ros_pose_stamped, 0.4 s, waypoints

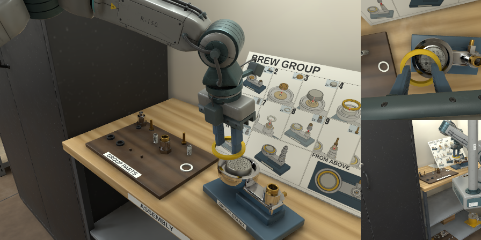R 668 58 136, 17 8 -98, 40 -92 0, 36. Camera 412 -429 468, 26 85 -45, 96 -29 0
pose: {position: {x: 0.6682, y: 0.0581, z: 0.1357}, orientation: {x: -0.974, y: -0.204, z: -0.092, w: 0.020}}
gripper: {position: 0.0360}

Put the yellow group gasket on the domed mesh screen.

pose: {position: {x: 0.6854, y: 0.0378, z: 0.1177}, orientation: {x: -0.974, y: -0.204, z: -0.095, w: 0.019}}
gripper: {position: 0.0422}
